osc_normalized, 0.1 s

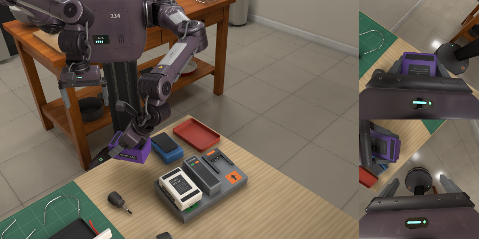R 509 -52 1070, 0 0 -100, 0 -100 0, 110. L 588 37 952, -24 -62 -75, -93 36 0, 75. Camera 1417 169 1679, -79 6 -61, 9 100 -1

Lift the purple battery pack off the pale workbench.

[-0.001, -0.003, 0.000, 0.000, 0.000, 0.000, -1.00, 0.015, 0.031, 0.098, 0.007, 0.005, 0.073, -0.18]
